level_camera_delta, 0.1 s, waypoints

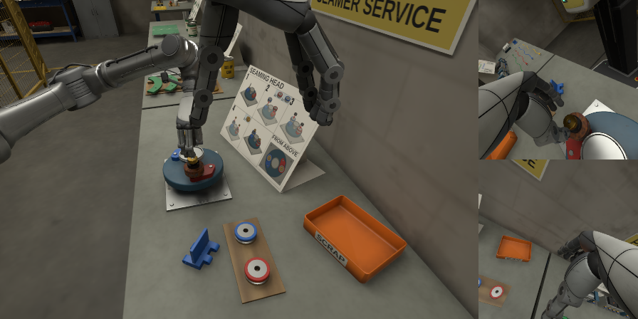R 16 125 256, 0 100 0, 100 0 8, 104, tips 9 -10 133, 25 112 135, 7 113 135, -11 113 131. L -144 419 620, 0 100 0, 3 0 100, 40, tips 14 -23 134, 25 -78 135, 6 -79 135, -11 -43 71. Camera 1457, -1 60 80, 100 2 0

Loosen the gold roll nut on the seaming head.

R498500499500500500500 L495520500500529500501t500500500i500499500m500500500r500501501
